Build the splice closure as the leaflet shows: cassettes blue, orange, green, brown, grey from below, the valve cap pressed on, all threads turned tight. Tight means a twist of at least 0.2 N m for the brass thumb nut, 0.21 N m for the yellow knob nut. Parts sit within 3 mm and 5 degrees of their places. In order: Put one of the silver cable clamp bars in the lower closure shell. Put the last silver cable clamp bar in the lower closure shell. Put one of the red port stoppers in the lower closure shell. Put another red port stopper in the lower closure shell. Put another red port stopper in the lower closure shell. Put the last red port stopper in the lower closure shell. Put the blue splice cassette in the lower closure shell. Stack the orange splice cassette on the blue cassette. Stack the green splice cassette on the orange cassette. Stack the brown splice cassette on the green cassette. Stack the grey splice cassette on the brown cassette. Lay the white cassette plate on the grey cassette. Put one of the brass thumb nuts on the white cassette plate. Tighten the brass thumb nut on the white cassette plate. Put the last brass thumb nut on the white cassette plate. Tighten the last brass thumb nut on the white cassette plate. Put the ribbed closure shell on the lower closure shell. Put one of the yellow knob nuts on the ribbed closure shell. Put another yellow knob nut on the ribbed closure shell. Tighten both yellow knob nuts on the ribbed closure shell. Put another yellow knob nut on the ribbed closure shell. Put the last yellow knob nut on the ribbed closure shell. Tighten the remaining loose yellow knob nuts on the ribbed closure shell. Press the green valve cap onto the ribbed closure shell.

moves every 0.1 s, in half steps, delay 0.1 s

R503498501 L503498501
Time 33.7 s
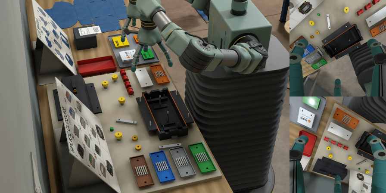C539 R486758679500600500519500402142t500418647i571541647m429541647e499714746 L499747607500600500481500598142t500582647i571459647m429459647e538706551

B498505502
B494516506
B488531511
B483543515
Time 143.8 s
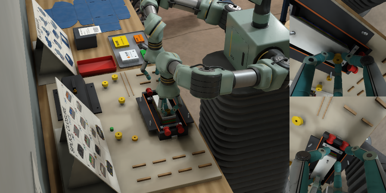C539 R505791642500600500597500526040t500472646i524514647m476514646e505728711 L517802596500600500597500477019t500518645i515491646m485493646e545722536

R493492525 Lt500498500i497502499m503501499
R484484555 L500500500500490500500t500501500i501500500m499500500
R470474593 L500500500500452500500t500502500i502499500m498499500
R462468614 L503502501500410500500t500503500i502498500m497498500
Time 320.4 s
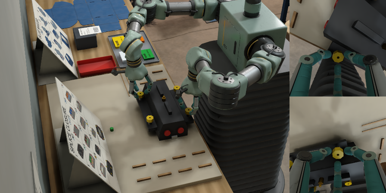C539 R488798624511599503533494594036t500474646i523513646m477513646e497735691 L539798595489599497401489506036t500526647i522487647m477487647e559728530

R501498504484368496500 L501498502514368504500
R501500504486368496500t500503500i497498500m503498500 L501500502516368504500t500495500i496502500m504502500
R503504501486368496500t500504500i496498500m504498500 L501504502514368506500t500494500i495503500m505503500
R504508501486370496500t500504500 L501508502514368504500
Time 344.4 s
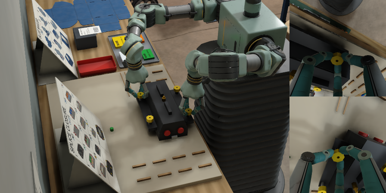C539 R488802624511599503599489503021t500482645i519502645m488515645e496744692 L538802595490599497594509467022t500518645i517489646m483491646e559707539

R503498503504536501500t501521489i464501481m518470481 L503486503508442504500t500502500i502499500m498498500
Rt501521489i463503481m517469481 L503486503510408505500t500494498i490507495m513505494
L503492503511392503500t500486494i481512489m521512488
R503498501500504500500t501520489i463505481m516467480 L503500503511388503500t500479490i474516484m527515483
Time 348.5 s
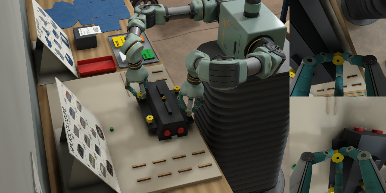C539 R488802625511599503598490484021t500482645i517504645m485513646e496745692 L538802595489599497598512518022t500520644i512487644m481497645e559712537

Rt502520489 L503498501497522499500t500486493i483520486m530504484
Rt502520489 Lt500483491i482523484m533504481
Rt502520489 Lt500482490i481525482m535504479
Rt502520489 Lm535503479
Rt502520489 Li482526481m536502479
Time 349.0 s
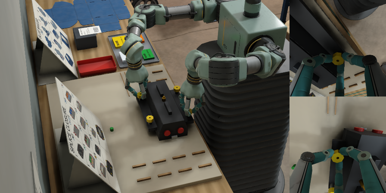C539 R488802625511599503598490484021t500482645i517504645m485513646e496745692 L538802595489599497599511509022t500520644i512486644m481498644e559711537

Rt502520489 Li482527481m536501479
Rt502520489 L501496504
Rt502520489 Lt499483491i482528481m536500479
Rt502520489
Rt502520489 Lt499483491i482529480m537498479
Rt502520489
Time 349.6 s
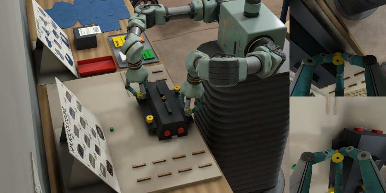C539 R488802625511599503598490484021t500482645i517504645m485513646e496745692 L538802595489599497599511509022t500520644i512486644m481497644e559711537

Rt502520489 Lt499483491i483530480m538497479
Rt502516492i471501485m517474484 Lt499487493i484523485m531500484
Rt501505498i491499497m507492497 Lt500495498i494507496m509502496
Rt500499500i500501500m499500500 Lt500501500i500499500m499501500
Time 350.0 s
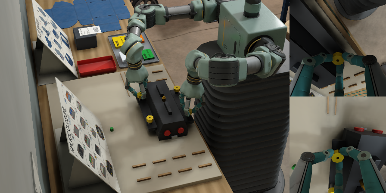C539 R488802625511599503598490484022t500481645i517503645m485513646e496745692 L538802595489599497599511510022t500520644i513487644m482496645e559711537

Rt500498500i501502500m498501500 Lt500502500i501499500m498499500
Rt500497500i501503500m496501500
Rt500497500i501503500m496501500
Rt500497500i501503500
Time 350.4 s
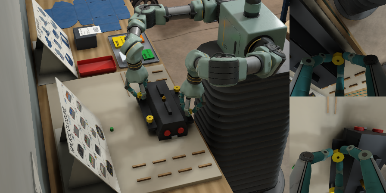C539 R488802624511599503598490483028t500478645i521504646m483515646e496745692 L538802596489599497599511508027t500523644i514485644m478496645e559711537

Rt500499500i500503499
R503492501m499500500 L503494503i501501500m502499500
R501474502t500501500 L506476505
R498452507 L501454504
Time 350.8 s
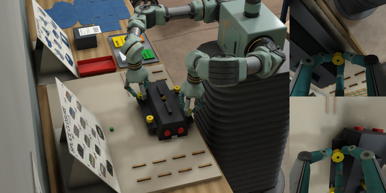C539 R489802624511599503598490483032t500477645i522507645m481516646e496744692 L538802596489599497599511508028t500522644i515485644m478496645e559710537

R499446530 L473440500500492500500t500498500m503499499
R500452561499500503500t500499500i502503501m499499500 L434442497501484497500t500502503i505503502m502493501
R505464597499500504500t500498501i502504502m498498501 L392450496501474496500t500503502i502504501m504496500
R507472624498500507500t500497501i502505501m497498501 L364460494501468496500t500496499i493508497m511502497e464490538
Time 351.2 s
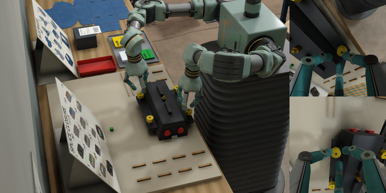C539 R488793630510599502598491483032t500477645i522509645m480515646e495739701 L531792595490599497598511514027t500523645i517488645m481492645e561705539

R509478637498500507500 L347470493503464495500t500499500i500501500m501500500e448500548
R510478641498500507500i500502500 L342480490503464495500t500494498i494504497m506503497
R511478639500500506500t500499500 L343492488503464495500t500502502i506497503m493496503
R511478637500500506500 L345506487501464497500
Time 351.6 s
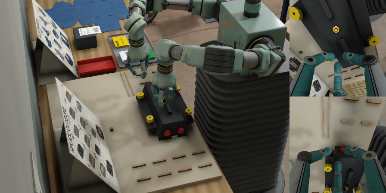C539 R489790654505600501598495483036t500474646i523513646m478514647e498736726 L504787594495600497593506535018t500520645i514492644m487493644e551706548

R512478634499500504500 L349528486504464499500
R510478629499500504500 L355550486504464499500i503498501m497498501
R510482606499500504500 L371570488504464499500
R508488579 L384582490502466499500
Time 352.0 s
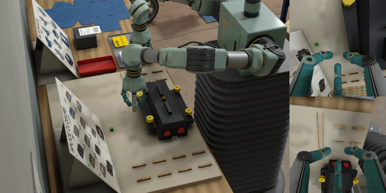C539 R491786678501600500599499483036t500474646i523513646m478514647e506735749 L477793591498600498583502555029t500523647i519489647m480489647e536718561

R506492546501500502500 L405578492502472499500
L424568490502476499500
L451544492
R504496499 L479524494501492502500
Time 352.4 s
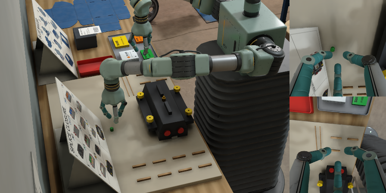C539 R491785687500600500598500483036t500474646i523513646m478514647e509734754 L459806590501600500572500569030t500523647i520488647m480489647e527734576

L497506497499498503500
hold
hold
hold
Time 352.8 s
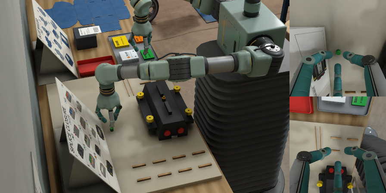C539 R491785687500600500599500483036t500474646i523513646m478514647e509734754 L458808590500600500571500570030t500523647i520488647m480489647e526735577

hold
R501498497
R503498495 L507498496
hold
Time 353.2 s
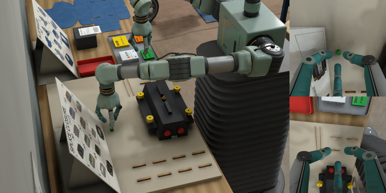C539 R491785687500600500598500483036t500474646i523513646m478514647e509734754 L457808590500600500571500570030t500523647i520488647m480489647e526735577

L507496496
hold
hold
hold
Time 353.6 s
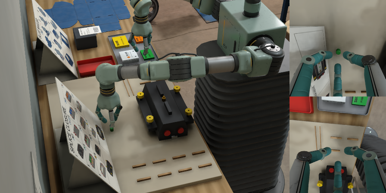C539 R491785686500600500598500483036t500474646i523513646m478514647e509734754 L458808589500600500571500570030t500523647i520488647m480489647e527735576

L523482501
L547462502501502502500
R503496497 L575436504499502504500
L594422507499502504500
L609418508499502504500
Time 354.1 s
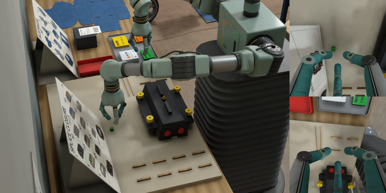C539 R491785686500600500598500483036t500474646i523513646m478514647e509734754 L466801590498600499572502570030t500523647i520488647m480489647e533723564

L620424509499502504500
L631440510499504504500
L639458509499504503500
L643478510499504503500
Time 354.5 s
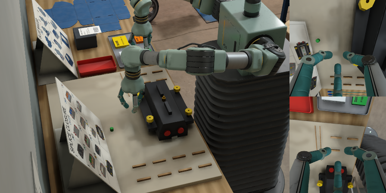C539 R491785686500600500598500483036t500474646i523513646m478514647e509734754 L484790592495600498573505569030t500523647i520488647m480489647e543712554

L646492512499502503500e564468449
L646506512499502504500
L646514512499502503500t500503500i503499500m498499500
L641524511499504503500m497498500
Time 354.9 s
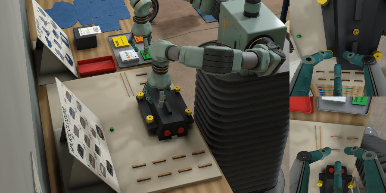C539 R491785686500600500598500483036t500474646i523513646m478514647e509734754 L509788594491600497574508567030t500523647i520488647m480489647e556705543

L635528511499504503500
L614528509i501499500
L588522506501502502500
L552520505
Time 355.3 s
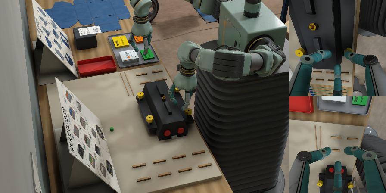C539 R491785686500600500598500483036t500474646i523513646m478514647e509734754 L533792595489599497575510565036t500525647i522487647m477487647e562705537

L523520501
L504524499
L497528499
L496528499
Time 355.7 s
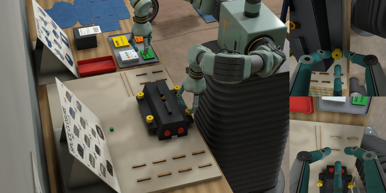C539 R491785686500600500598500483036t500474646i523513646m478514647e509734753 L539797596489599497575511565036t500526647i522487647m477487647e562708536

L496526499
L497518499
Lt500496500i497502500m503502500
Lt500495500i495503500m505503500
